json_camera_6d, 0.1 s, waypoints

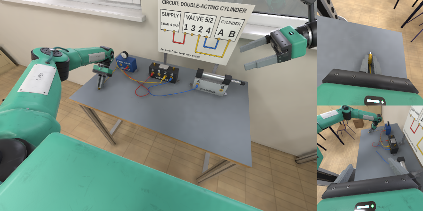R 294 -165 418, -79 18 58, 29 -73 62, 110. L -378 -126 802, -27 95 17, -92 -30 23, 12. Base. Camera 570, 0 -62 -79
{"right": {"position": [0.294, -0.165, 0.418], "rotation": [-0.534, -0.660, -0.528, 0.288, -0.729, 0.620], "gripper": 0.110}, "left": {"position": [-0.378, -0.126, 0.802], "rotation": [-0.271, 0.093, -0.958, -0.924, -0.303, 0.232], "gripper": 0.012}, "base": [0.000, 0.000, 0.000]}

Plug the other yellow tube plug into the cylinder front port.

{"right": {"position": [0.294, -0.165, 0.418], "rotation": [-0.533, -0.660, -0.529, 0.289, -0.730, 0.620], "gripper": 0.110}, "left": {"position": [-0.358, -0.145, 0.779], "rotation": [-0.336, 0.067, -0.940, -0.882, -0.372, 0.288], "gripper": 0.000}, "base": [0.000, 0.000, 0.000]}
